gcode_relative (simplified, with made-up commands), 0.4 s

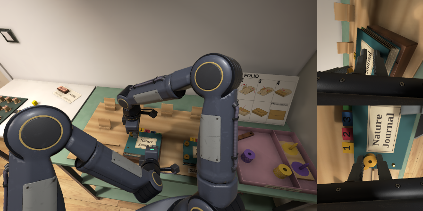R 455 -102 127, -1 0 -100, -90 43 0, 24. L 353 -147 106, 74 -38 -56, -50 26 -83, 12. Base. Camera 46 -34 714, 64 -29 -71, -41 -91 0

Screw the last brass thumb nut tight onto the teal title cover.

T1 G91 G1 X-32.0 Y48.0 Z13.7 A0.1 B0.2 C13.0 S20.5
T2 G91 G1 X-0.1 Y0.3 Z0.1 A0.0 B0.0 C0.0 S12.6
